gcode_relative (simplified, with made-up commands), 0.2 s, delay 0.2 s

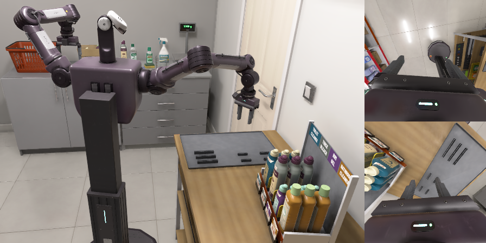R 96 -656 315, 0 0 -100, 65 76 0, 52. L 413 356 480, 0 0 -100, 0 -100 0, 110. Base. Camera -1242 -466 959, 89 8 -45, 10 -99 3

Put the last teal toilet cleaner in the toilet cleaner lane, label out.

M2
